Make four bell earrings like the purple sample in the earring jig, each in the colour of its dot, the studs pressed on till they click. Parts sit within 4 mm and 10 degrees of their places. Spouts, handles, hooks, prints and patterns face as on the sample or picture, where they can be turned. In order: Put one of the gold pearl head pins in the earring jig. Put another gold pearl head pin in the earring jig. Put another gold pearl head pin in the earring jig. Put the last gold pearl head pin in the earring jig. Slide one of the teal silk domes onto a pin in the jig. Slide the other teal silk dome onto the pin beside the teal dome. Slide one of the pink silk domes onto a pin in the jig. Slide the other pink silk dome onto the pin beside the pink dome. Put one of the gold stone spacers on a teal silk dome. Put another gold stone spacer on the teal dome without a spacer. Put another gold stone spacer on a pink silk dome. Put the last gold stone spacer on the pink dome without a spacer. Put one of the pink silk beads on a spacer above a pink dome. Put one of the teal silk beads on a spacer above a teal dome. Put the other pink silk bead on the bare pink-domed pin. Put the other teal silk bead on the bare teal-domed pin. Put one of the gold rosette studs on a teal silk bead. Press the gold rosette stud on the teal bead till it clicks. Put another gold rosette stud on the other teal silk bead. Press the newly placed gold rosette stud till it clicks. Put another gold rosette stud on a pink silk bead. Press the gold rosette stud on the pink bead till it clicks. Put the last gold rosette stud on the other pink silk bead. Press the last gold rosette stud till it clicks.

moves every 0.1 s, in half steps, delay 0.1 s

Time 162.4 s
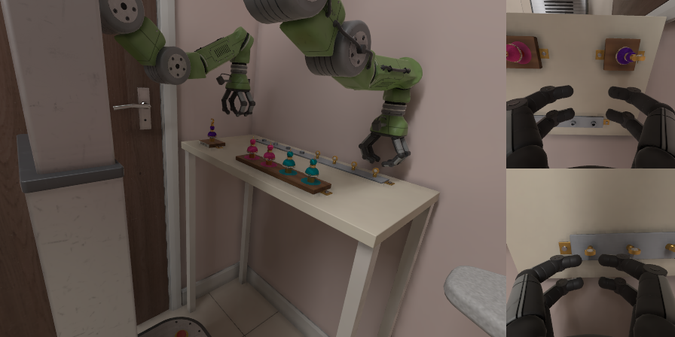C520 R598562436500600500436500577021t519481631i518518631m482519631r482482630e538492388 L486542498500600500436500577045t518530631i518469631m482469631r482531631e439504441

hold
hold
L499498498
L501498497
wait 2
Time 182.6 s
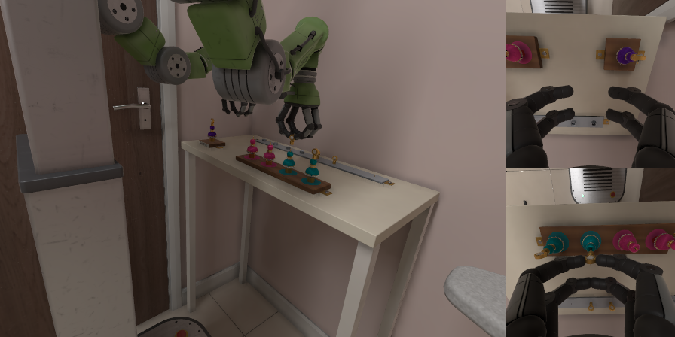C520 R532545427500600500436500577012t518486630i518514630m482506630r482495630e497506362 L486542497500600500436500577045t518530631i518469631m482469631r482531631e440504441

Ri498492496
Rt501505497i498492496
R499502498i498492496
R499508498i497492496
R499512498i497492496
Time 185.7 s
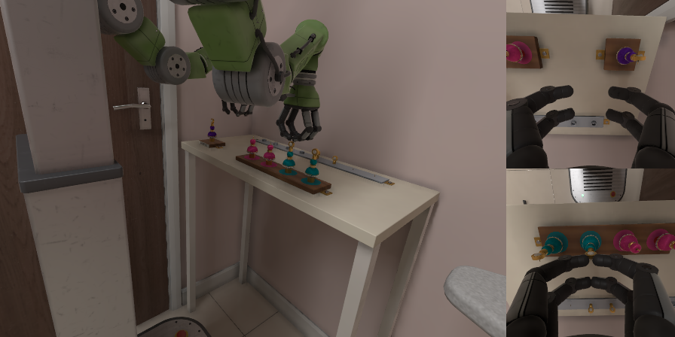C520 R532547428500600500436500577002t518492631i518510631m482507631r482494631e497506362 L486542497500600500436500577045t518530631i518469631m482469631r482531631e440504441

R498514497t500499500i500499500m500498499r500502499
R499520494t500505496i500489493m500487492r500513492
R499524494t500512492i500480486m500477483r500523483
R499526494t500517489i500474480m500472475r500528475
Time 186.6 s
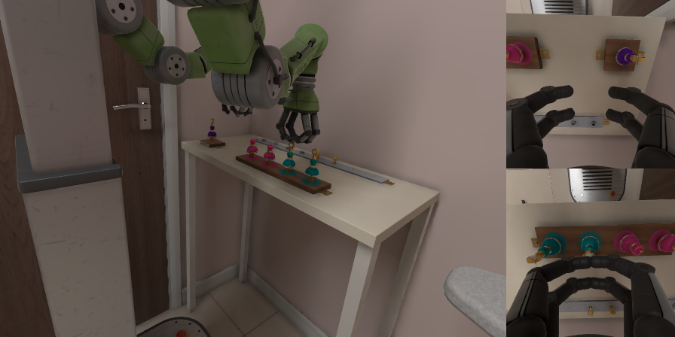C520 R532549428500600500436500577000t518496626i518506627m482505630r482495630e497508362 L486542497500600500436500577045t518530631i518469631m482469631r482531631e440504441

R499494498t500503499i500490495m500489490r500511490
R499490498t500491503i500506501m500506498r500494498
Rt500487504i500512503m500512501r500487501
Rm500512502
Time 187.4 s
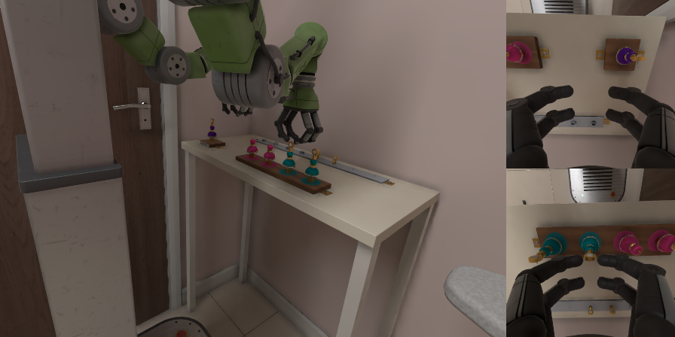C520 R532548428500600500436500577019t518483631i518517631m482517630r482483631e497507362 L486542497500600500436500577045t518530631i518469631m482469631r482531631e440504441

R499506498t500507500m500495500
Rt500505500i500495500m500495500r500505500
R500502496t500498500i500500499m500495500r500505500
Rm500495500r500505500
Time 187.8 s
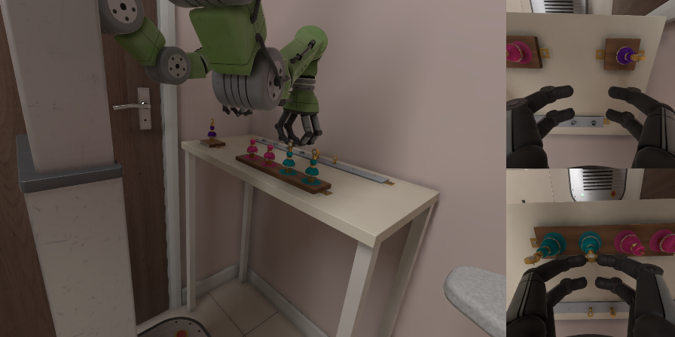C520 R532550428500600500436500577012t518487631i518516632m482513631r482487631e497508362 L487542497500600500436500577045t518530631i518469631m482469631r482531631e440504441

R499502498m500495500r500505499
Rm500495500r500505500
Rt500501500m500499500r500501500
Rt500508495i500489494m500490493r500510493
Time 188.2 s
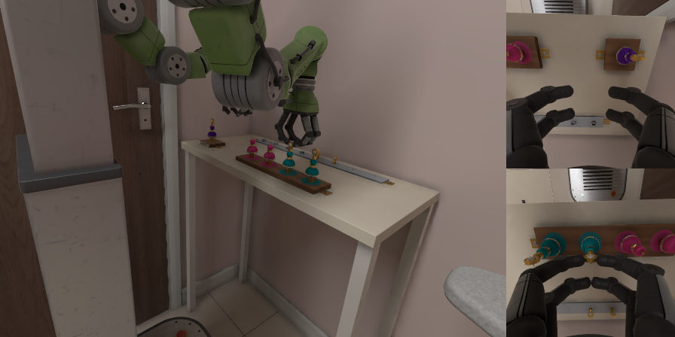C520 R532550428500600500436500577014t518485631i518516630m482508631r482493631e497508362 L486542497500600500436500577045t518530631i518469631m482469631r482531631e440504441

Rt500515490i500479486m500481484r500519484
Rt500519487i500473480m500475478r500525478
R499496498t500515490i500477485m500480484r500520484
R499488498t500512492i500481489m500485489r500515489
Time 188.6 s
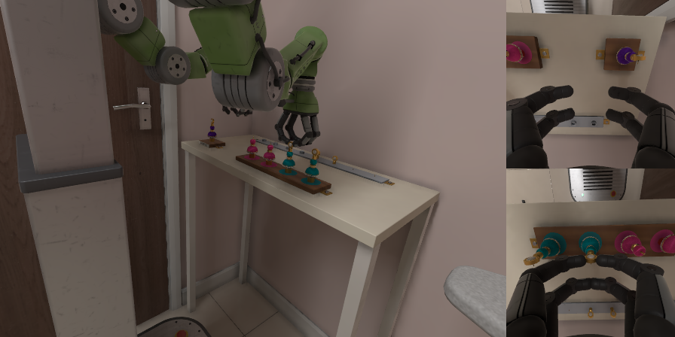C520 R532550428500600500436500577012t518487630i518515630m482505628r482495628e497508362 L486542497500600500436500577045t518530631i518469631m482469631r482531631e440504441

R499486498t500510494i500484491m500487492r500513492
R499488498t500508495i500486493m500489494r500510494
R499492498i500488494m500491495r500509495
Rt500506496i500489494m500492495r500508495
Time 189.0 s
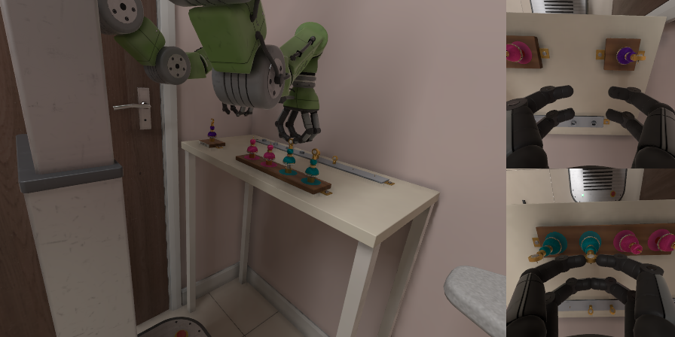C520 R532548428500600500436500577012t518487630i518515630m482506629r482495629e497507362 L486542497500600500436500577045t518530631i518469631m482469631r482531631e440504441

Ri500490495m500493496r500507496
hold
Rt500505497i500491495m500493496r500506496
R499502498m500494496
R499506498
R499510498t500502498i500495498m500497498r500503498
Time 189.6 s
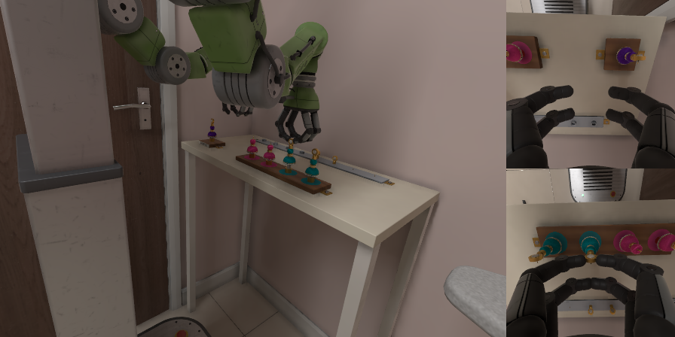C520 R532548428500600500436500577012t518487630i518515630m482506629r482495629e497507362 L486542497500600500436500577045t518530631i518469631m482469631r482531631e440504441

R499510498t500501500i500499500m500499500r500501500
R499506498t500499500i500501500m500501500r500499500
Rt500498500i500502500m500501500r500499500
Rt500497500i500503500m500502500r500498500
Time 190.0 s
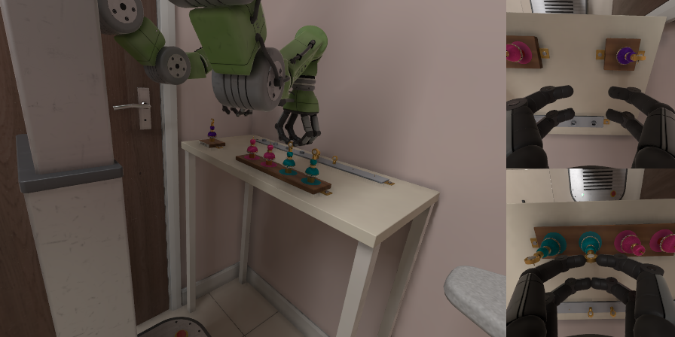C520 R532550428500600500436500577013t518486630i518516630m482507630r482493629e497508362 L486542497500600500436500577045t518530631i518469631m482469631r482531631e440504441

Rt500497500i500503500m500503500r500497500
R499492498t500495500i500505500m500510500r500490500
R499482498t500497500i500503500m500509501r500490501
R503474501t500499500i500501500m500507501
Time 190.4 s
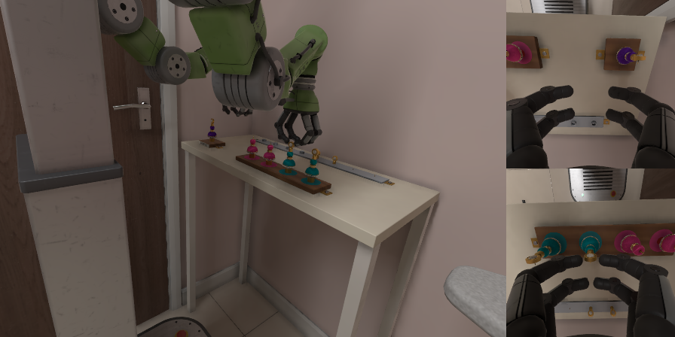C520 R532549428500600500436500577022t518482630i518520631m482513630r482487629e497508362 L486542497500600500436500577045t518530631i518469631m482469631r482531631e440504441

R511468507i500498500
R526474522
R544490537m500501500
R561510550e539486556
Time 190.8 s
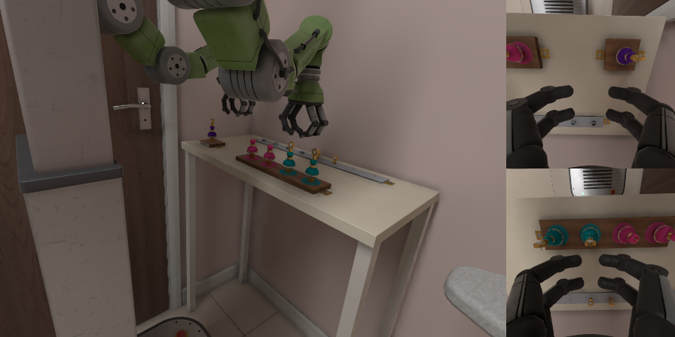C520 R536543431500600500436500577021t518481630i518519630m482518630r482482630e499505366 L486542497500600500436500577045t518530631i518469631m482469631r482531631e440504441

R574528559
R580538562
R581540564
R581540564
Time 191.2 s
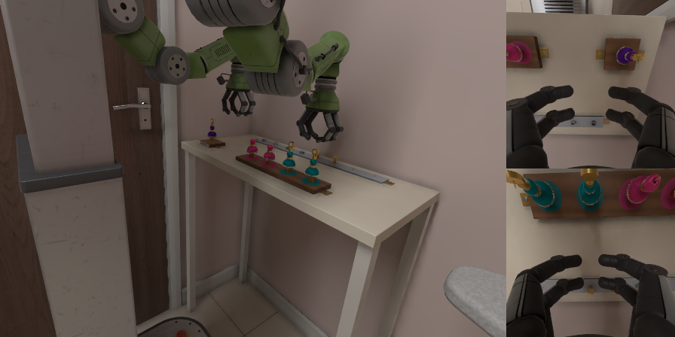C520 R552550444499600499436500577021t518481630i518518630m482518631r482482630e509503379 L487542498500600500436500577045t518530631i518469631m482469631r482531631e440504441

R580538562
R576536560
R569534555
R552526542
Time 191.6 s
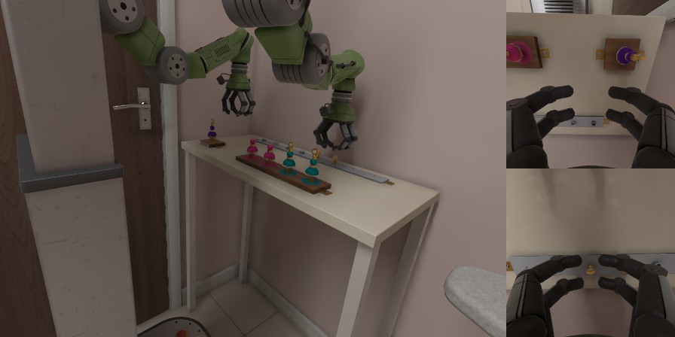C520 R569558457499600499436500577021t518481630i518518630m482518631r482482630e522497394 L487542497500600500436500577045t518530631i518469631m482469631r482531631e440504441

R534516527
R517508513
hold
hold
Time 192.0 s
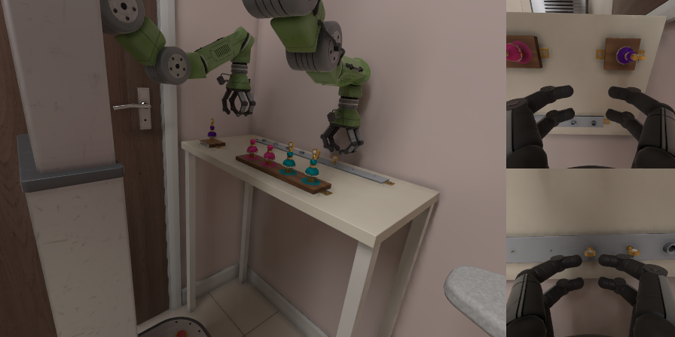C520 R576562463500600500436500577021t518481630i518518630m482518631r482482630e529490402 L487542498500600500436500577045t518530631i518469631m482469631r482531631e439504441

hold
hold
hold
R499508498
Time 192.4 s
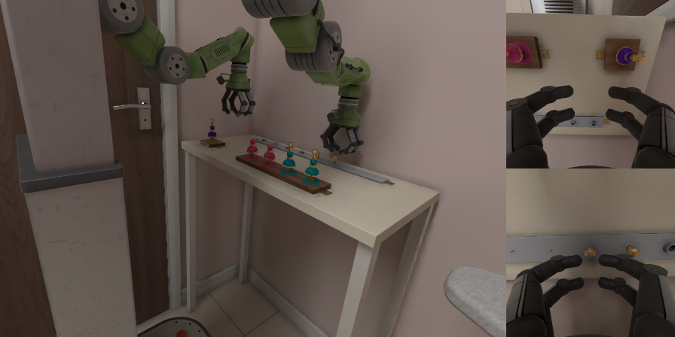C520 R576562463500600500436500577021t518481630i518518630m482518631r482482630e529490401 L486542497500600500436500577045t518530631i518469631m482469631r482531631e439504441

R498516497
R497520495
R498518497t500503500i500497500m500497500r500502500
R498514497t500505500i500495500m500495500r500505500
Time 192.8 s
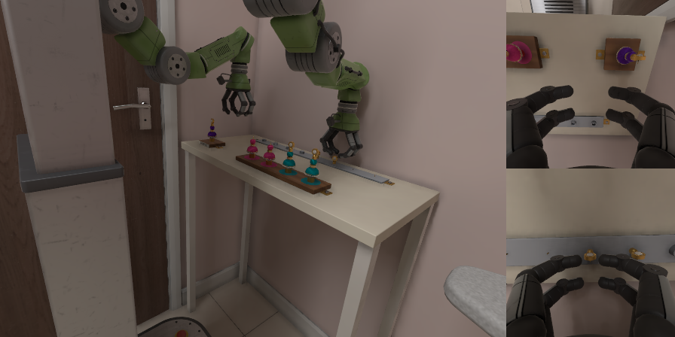C520 R575566463500600500436500577021t518482630i518518630m482518631r482482630e529490402 L486542497500600500436500577045t518530631i518469631m482469631r482531631e439504441

R499508498i500495500
Rt500504500i500495500m500495500r500505500
R498500497t500498500i500501500m500495500r500505500
Ri500501500m500495500r500505500
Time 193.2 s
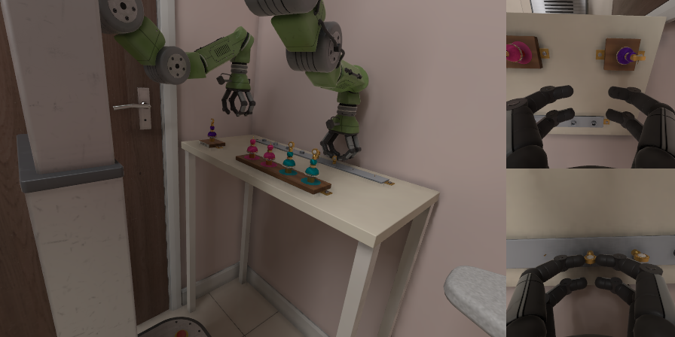C520 R576567463500600500436500577013t518486631i518514631m482513631r482488630e530490402 L486542497500600500436500577045t518530631i518469631m482469631r482531631e439504441

Rm500495500r500505500
Rm500495500r500505500
Rm500495500r500505500
Rt500504499i500496498m500498498r500502498
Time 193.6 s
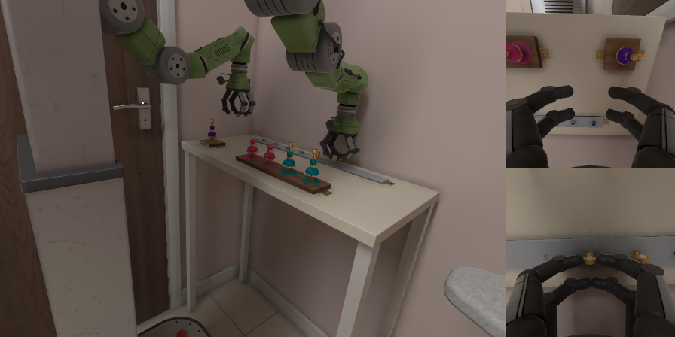C520 R576568463500600500436500577016t518483630i518515631m482507631r482493631e530490402 L487542498500600500436500577045t518530631i518469631m482469631r482531631e440504441

Rt500506498i500492497m500495496r500505496
Rt500508497i500490495m500492494r500507494
Rt500506497i500491496m500493496r500507496
Rt500506497i500491496m500493496
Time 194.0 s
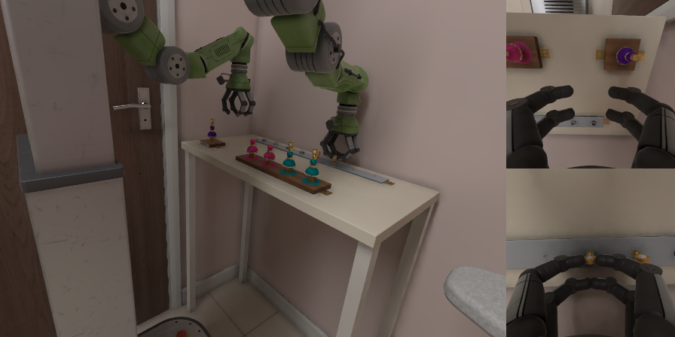C520 R575567463500600500436500577012t518486630i518514630m482506629r482494629e530490402 L486542497500600500436500577045t518530631i518469631m482469631r482531631e439504441

hold
hold
R498498497
hold
hold
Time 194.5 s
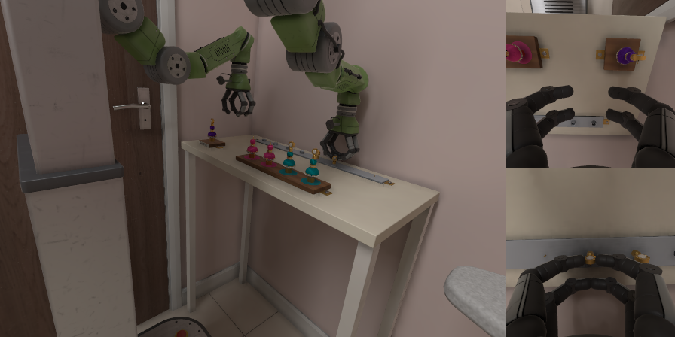C520 R575567463500600500436500577012t518486630i518514630m482506629r482494629e529490402 L486542497500600500436500577045t518530631i518469631m482469631r482531631e440504441

R498490497
R498478497
R495462496
R490450494
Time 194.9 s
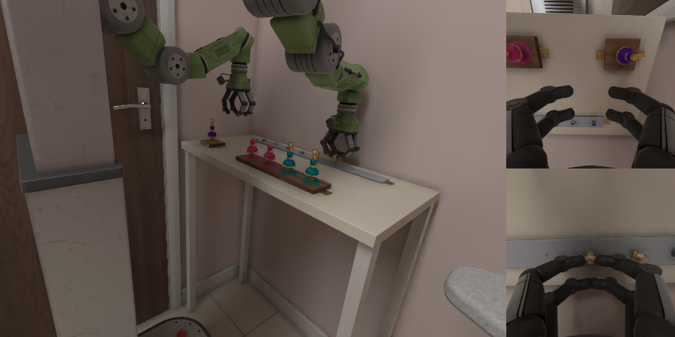C520 R575565463500600500436500577012t518486630i518514631m482506629r482494629e529491401 L487542497500600500436500577045t518530631i518469631m482469631r482531631e440504441

R475446489
R455448482
R434458474
R419468468
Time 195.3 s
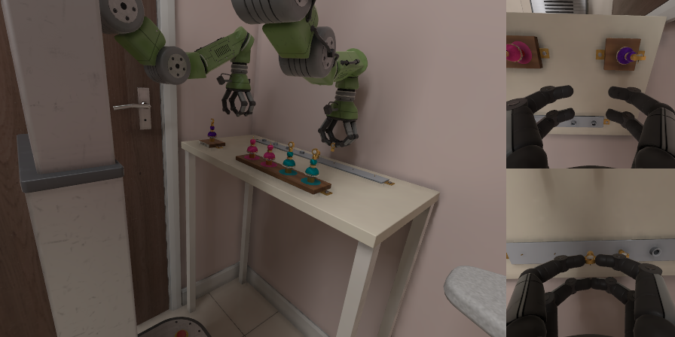C520 R570555461500600501436500577012t518486630i518514631m482506629r482494629e524494397 L487542497500600500436500577045t518530631i518469631m482469631r482531631e439504441

R411474466
R409474467
R407476466
R407478466
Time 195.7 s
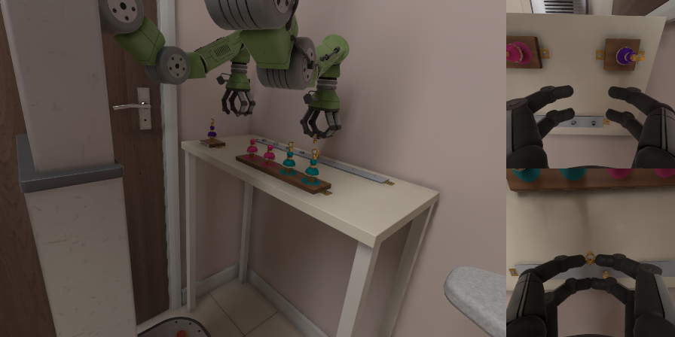C520 R552548454501600501436500577012t518486630i518514631m482506629r482494629e513500388 L486542497500600500436500577045t518530631i518469631m482469631r482531631e440504441

R408476465
R408476465
R414482467
R423490471
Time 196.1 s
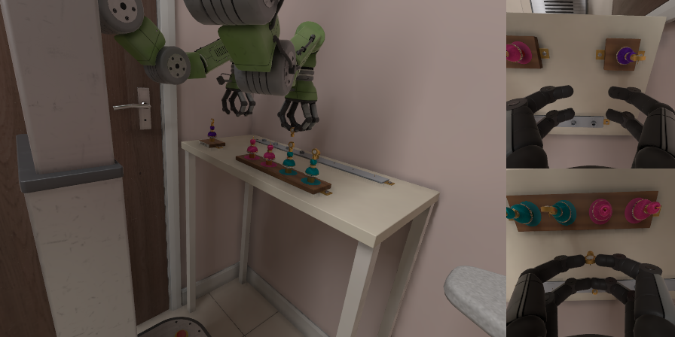C520 R532543447501600501436500577012t518486630i518514631m482506629r482494629e503503379 L486542497500600500436500577045t518530631i518469631m482469631r482531631e440504441

R440502477
R461512485
R480514493
R493512495
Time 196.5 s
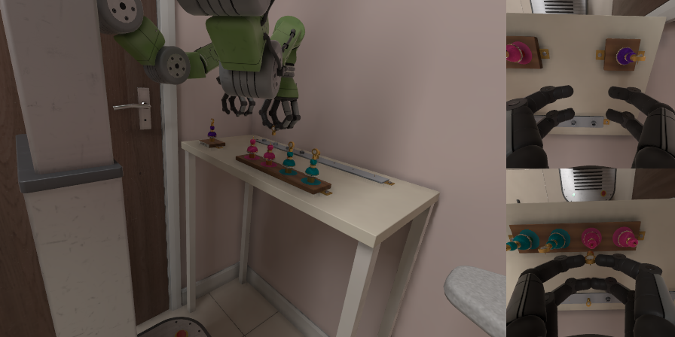C520 R519543443500600501436500577012t518486630i518514631m482506629r482494629e498504373 L486542497500600500436500577045t518530631i518469631m482469631r482531631e440504441

R498508497
Re499482498
hold
hold
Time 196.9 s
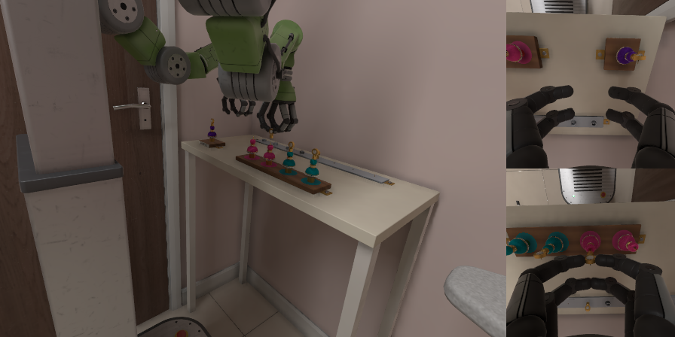C520 R519545443500600500436500577012t518486630i518514631m482506629r482494629e497505372 L487542498500600500436500577045t518530631i518469631m482469631r482531631e440504441

hold
hold
hold
hold
R500504500
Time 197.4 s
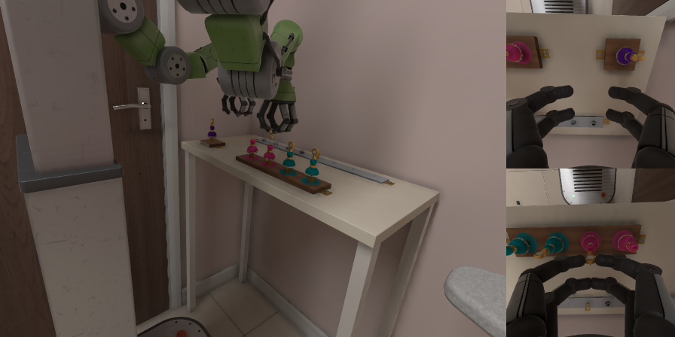C520 R519545443500600500436500577012t518486630i518514631m482506629r482494629e497504372 L486542497500600500436500577045t518530631i518469631m482469631r482531631e440504441

R502510499
R501512497
R499512498
R499512498
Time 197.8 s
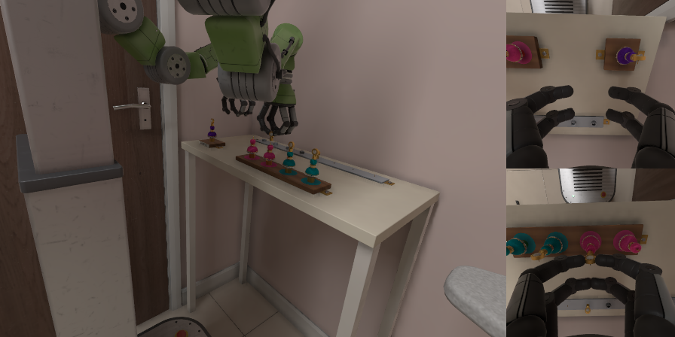C520 R519547443500600500436500577012t518486630i518514631m482506629r482494629e497505372 L486542497500600500436500577045t518530631i518469631m482469631r482531631e440504441

R499510498
R498508497
R499504498
hold
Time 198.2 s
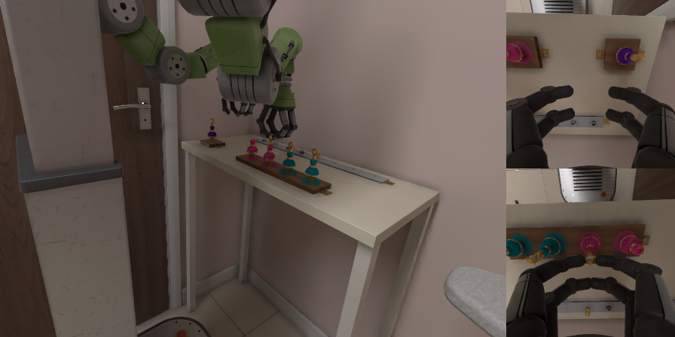C520 R519549443500600500436500577012t518486630i518514631m482506629r482494629e497506371 L486542497500600500436500577045t518530631i518469631m482469631r482531631e440504441

hold
hold
R498500497t500503499i500495498m500496499r500504499
R498502497t500500499i500499500m500499500r500501500
Rt500499500i500501500m500501500r500499500
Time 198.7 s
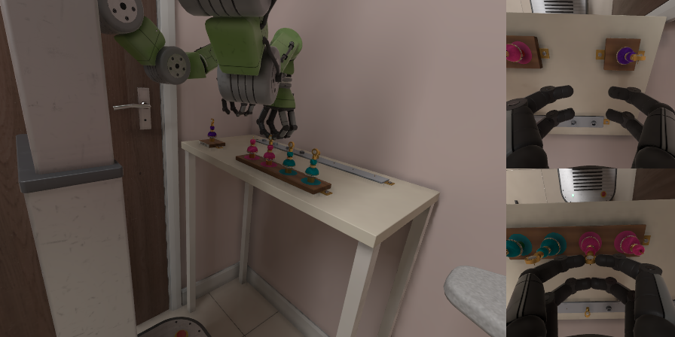C520 R519550443500600500436500577012t518486631i518514631m482506630r482494630e497507371 L486542497500600500436500577045t518530631i518469631m482469631r482531631e440504441

R501498497t500498500i500502500m500502499r500498499
Rt500498500i500502500m500502499r500498499e501488502
R499496498t500497500i500503500m500503500r500497500
R499492498i500503499m500506500r500494500
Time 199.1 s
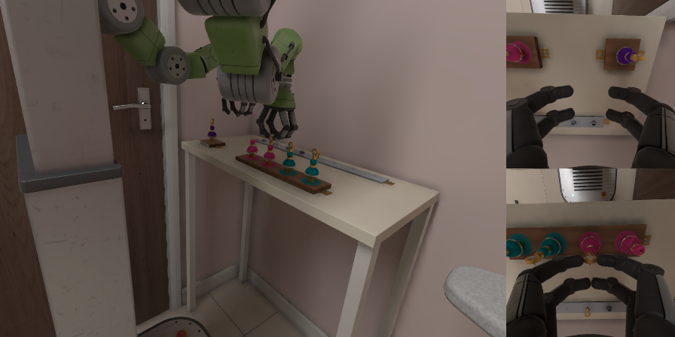C520 R519549443500600500436500577017t518483630i518516631m482508629r482492629e497506371 L486542497500600500436500577045t518530631i518469631m482469631r482531631e440504441

R500488500t500506500i500496499m500498501r500501501
R501484497t500508500i500495500m500496501r500504501
R501484497m500496501r500504501
R499488498t500505500i500495500m500495500r500505500
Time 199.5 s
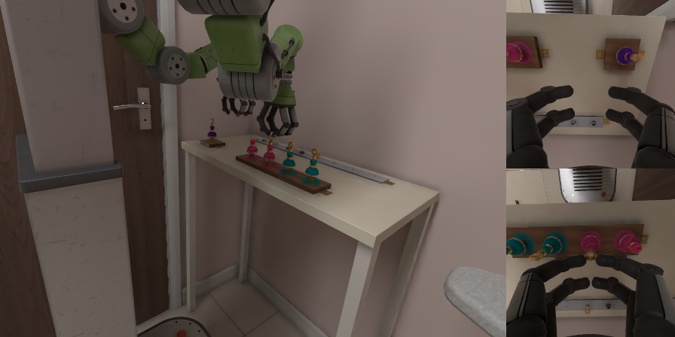C520 R519547443500600500436500577009t518488631i518514631m482508631r482492630e497505372 L486542497500600500436500577045t518530631i518469631m482469631r482531631e440504441

Rt500504500i500495500
R499500498t500504500i500495500
R499506498t500504500i500495500
R499510498i500495500
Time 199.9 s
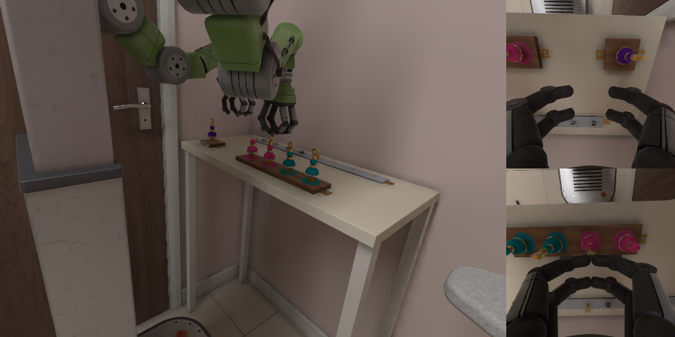C520 R519546443500600500436500577000t518493631i518509631m482506632r482493631e497504372 L486542497500600500436500577045t518530631i518469631m482469631r482531631e440504441

R501512497t500504497i500493496m500491495r500509495
R499518494t500510492i500483488m500481486r500519487
R499522494t500516488i500476480m500473477r500527478
R500524493t500516488i500474480m500472475r500528476
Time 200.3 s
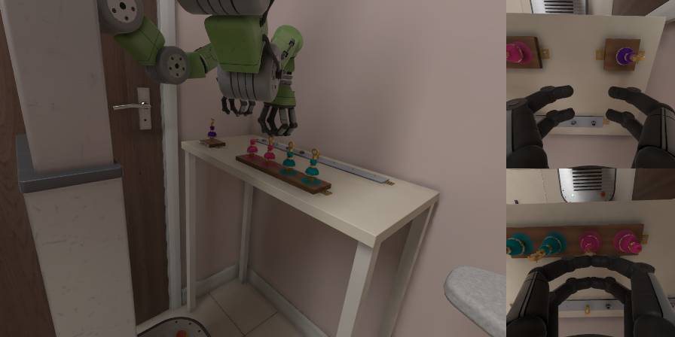C520 R519548443500600500436500577000t518496628i518506628m482505631r482495630e497505372 L486542497500600500436500577045t518530631i518469631m482469631r482531631e440504441

R499524491i500475482m500472476
R499526491t500515490r500527477
hold
R499516494
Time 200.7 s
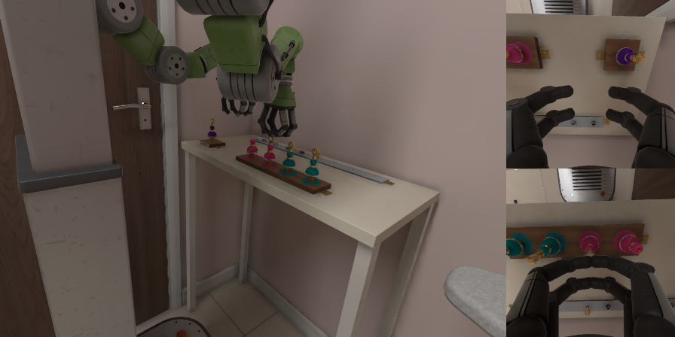C520 R519548443500600501436499577000t518496626i518507627m482505630r482495630e497506372 L486542497500600500436500577045t518530631i518469631m482469631r482531631e440504441

R499508494t500515491i500475483m500473477
R500498496t500509495i500483489m500481484r500519485
R499492498t500496500i500498498m500498495r500502495
R499490498t500487504i500510502m500511500r500489500
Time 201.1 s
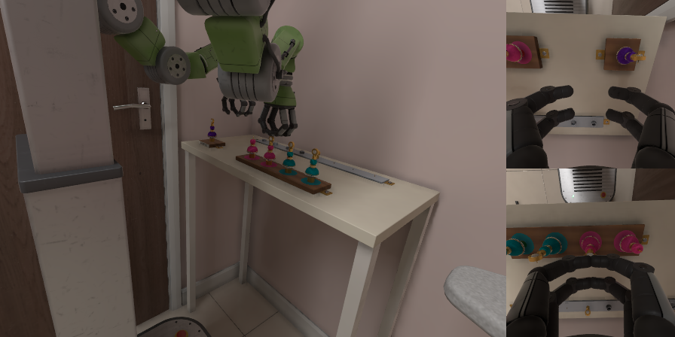C520 R519548443499600500436500577000t518496628i518506628m482505630r482495630e497505372 L487542498500600500436500577045t518530631i518469631m482469631r482531631e440504441

Rt500487504i500512502m500512501r500488501
R498500497t500491502
R498508497t500497500
R499512498
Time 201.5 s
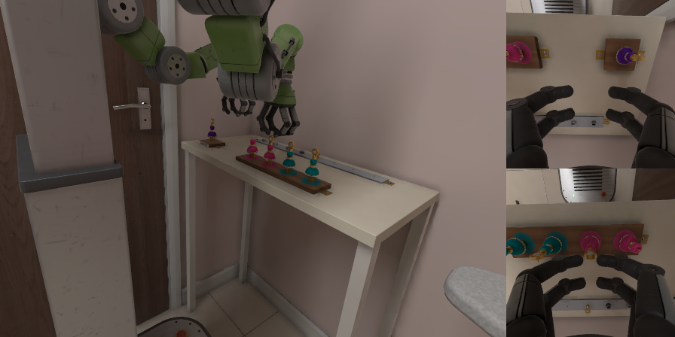C520 R519547443500600500436500577018t518483631i518517630m482516631r482484630e497505372 L486542497500600500436500577045t518530631i518469631m482469631r482531631e440504441

R500512500t500506500i500497500m500497500r500503500
R501508497t500507500i500495500m500495500r500505500
R499504498m500495500
Rt500499500i500501500m500495500r500505500
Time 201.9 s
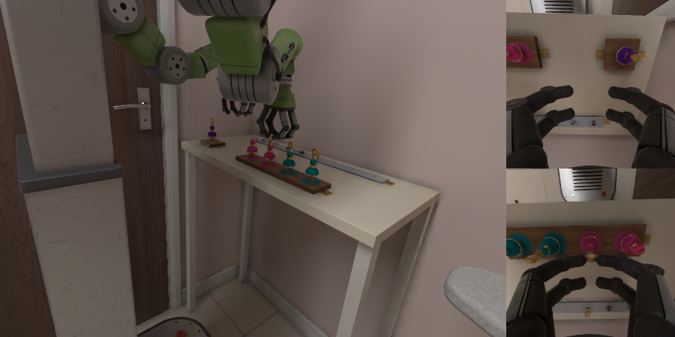C520 R519550443500600500436500577012t518487631i518516631m482514631r482487630e497506371 L486542498500600500436500577045t518530631i518469631m482469631r482531631e440504441

R498502497m500495500r500505500
Rm500495500r500505500
Rm500495500r500505500
Ri500499500m500499500r500501500
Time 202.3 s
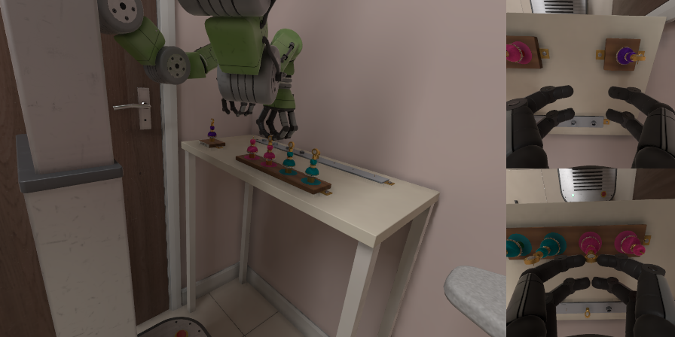C520 R519550443500600500436500577015t518486631i518516630m482508631r482492631e497506371 L486542497500600500436500577045t518530631i518469631m482469631r482531631e440504441

Rt500508495i500488494m500490493r500510493
Rt500515490i500478486m500480484r500519484
Rt500519487i500473481m500475478r500525479
R499498498t500517488i500475482m500478482r500522483
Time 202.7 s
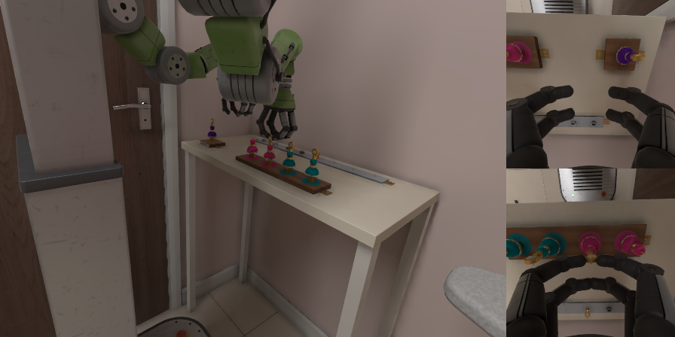C520 R519550443500600500436500577012t519487630i518515630m482505629r482495628e497506371 L486542497500600500436500577045t518530631i518469631m482469631r482531631e440504441

R499492498t500515491i500478487m500482487r500518488
R499486498t500512493i500481490m500485491r500515491
R499486498t500510494i500484491m500487492r500513493
R501490497t500509495i500486492m500489494r500511494
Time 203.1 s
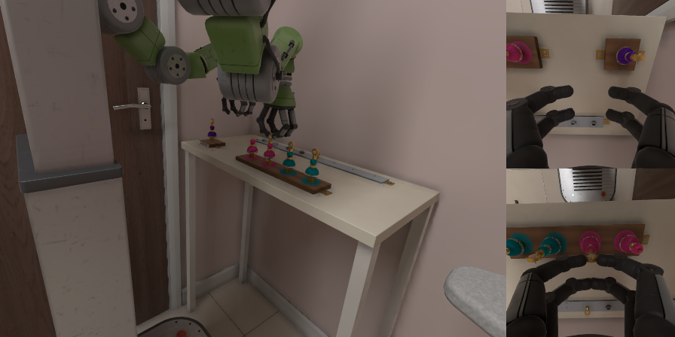C520 R519548443500600500436500577012t519488631i518515631m482505629r482495629e497506372 L486542497500600500436500577045t518530631i518469631m482469631r482531631e440504441

Rt500508495i500487493m500490494r500509495
Rt500507495i500488493m500491494
Rt500507496i500489494m500492495r500508496
Rr500507496
Rt500506496i500490494
R499504498i500490495m500493496
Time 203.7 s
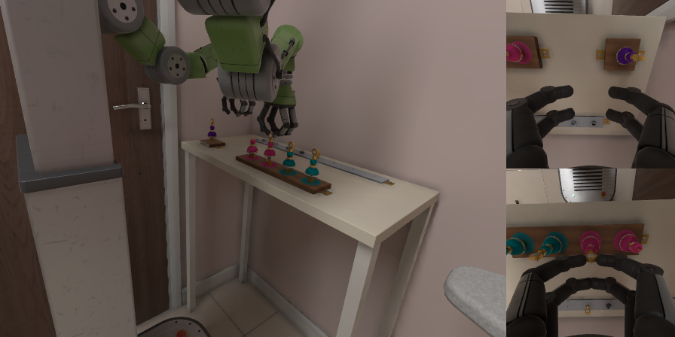C520 R519547443500600500436500577012t519488631i518515631m482506630r482495629e497505372 L486542497500600500436500577045t518530631i518469631m482469631r482531631e440504441

R499508498t500504497i500493496m500494497r500505497
R498510497t500502499i500497499m500498499r500502499
R498508497t500499500i500501500m500501500r500499500
R499506498
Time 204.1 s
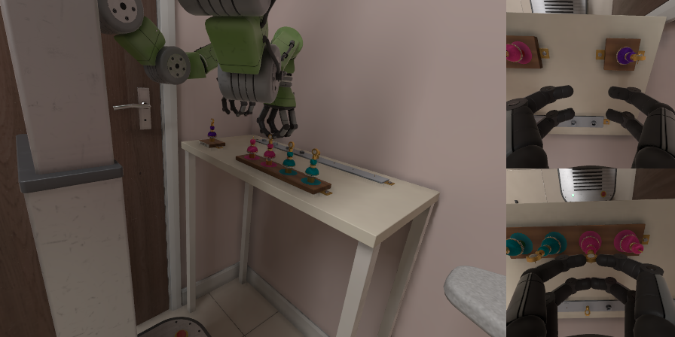C520 R519549443500600500436500577012t519487631i518515631m482506630r482494629e497506371 L486542497500600500436500577045t518530631i518469631m482469631r482531631e440504441

Rt500498500i500502500m500502500r500499500
R501500497t500497500i500503500m500502500r500498500
R500496496t500494500i500506500m500507500r500493500
R498488497i500506500m500510500r500490500
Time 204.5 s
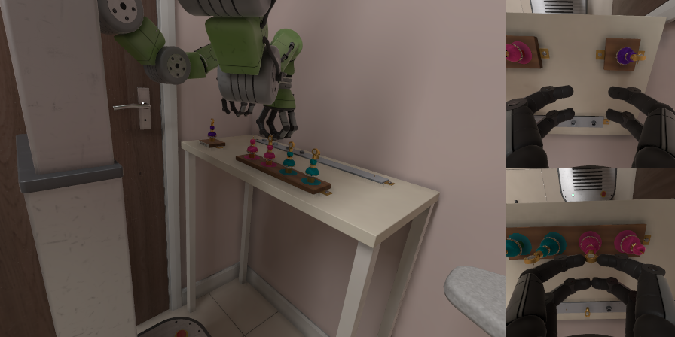C520 R519550443500600500436500577016t519485631i518517631m482508630r482493630e497506371 L486542497500600500436500577045t518530631i518469631m482469631r482531631e440504441

R500478500t500498500i500503500r500491501
R507470505i500499500
R519468512i500496500
R538480526
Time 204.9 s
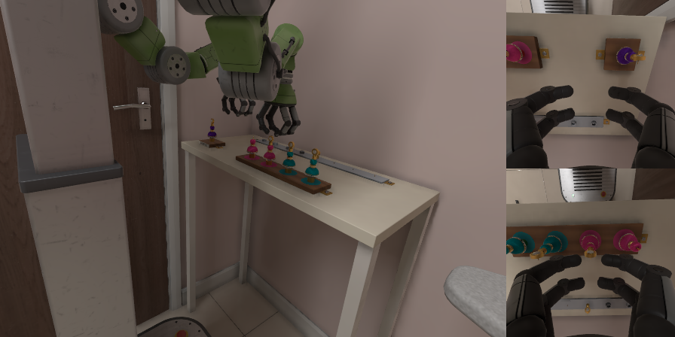C520 R520546443500600500436500577025t519481631i518522631m482518630r482483630e498504372 L486542497500600500436500577045t518530631i518469631m482469631r482531631e440504441

R555500540r500499500
R571520551
R580534558
R583540560
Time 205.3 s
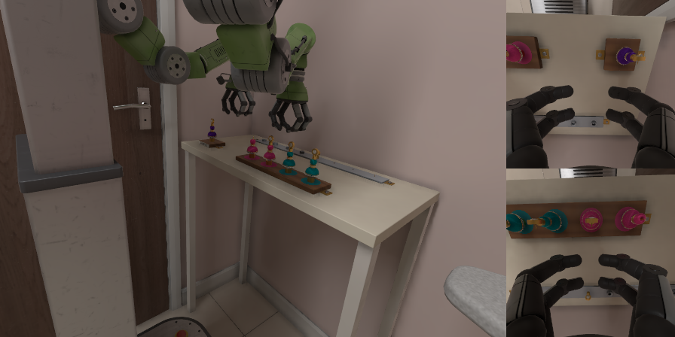C520 R531545452500600500436500577021t519481631i518518631m482518630r482482631e503502382 L486542497500600500436500577045t518530631i518469631m482469631r482531631e440504441

R585540559
R585538559
R582538559
R575534554
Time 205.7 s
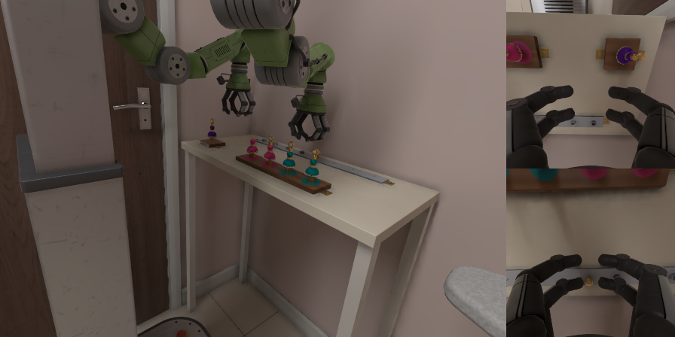C520 R549554465499600499436500577021t519481631i518518631m482518630r482482631e514497397 L487542498500600500436500577045t518530631i518469631m482469631r482531631e440504441

R564530546
R545520534
R527512519
hold
